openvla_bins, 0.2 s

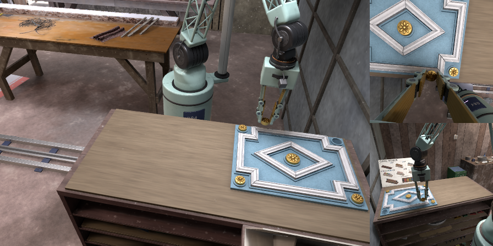R 332 -25 1109, -4 77 64, -97 -18 16, 33. Base. Camera 786, 1 -77 -64

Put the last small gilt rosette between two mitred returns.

164 133 122 128 126 126 36 128 128 128
